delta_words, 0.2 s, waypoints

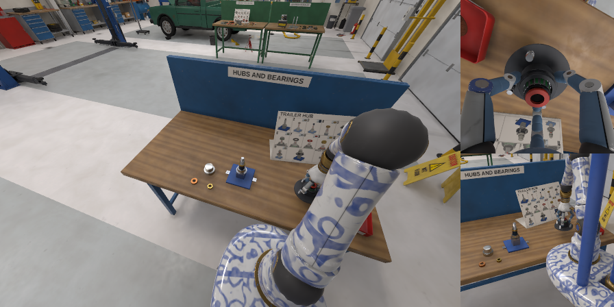R 376 642 360, 0 100 0, -88 0 47, 58, tips 0 -37 145, 32 20 146, -31 18 146. Base. Camera 761, 0 75 67, 100 0 0

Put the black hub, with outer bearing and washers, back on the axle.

R left 19 up 43 away 8 tipaway 0 close 15t500540480i453472465m545474466 B500500500
